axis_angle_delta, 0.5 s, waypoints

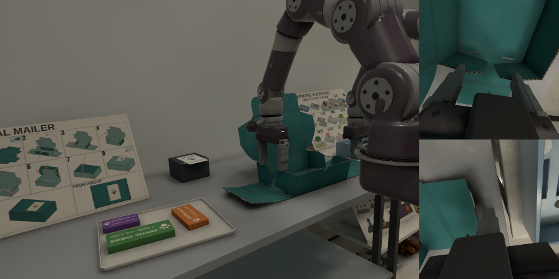R 443 -297 833, 1 0 -100, -3 -100 0, 0. L 451 121 888, -1 0 -100, -100 3 1, 81. Base. Camera -199 715 1153, 85 -49 -20, -51 -86 -7

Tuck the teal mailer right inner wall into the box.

right position: 0.1 1.4 -0.5; rotation: 1.00 -0.06 0.00 2.7; gripper: 0.0
left position: -0.3 0.0 -0.7; rotation: -0.04 0.99 0.13 0.4; gripper: 8.2
base: 0.0 0.0 0.0
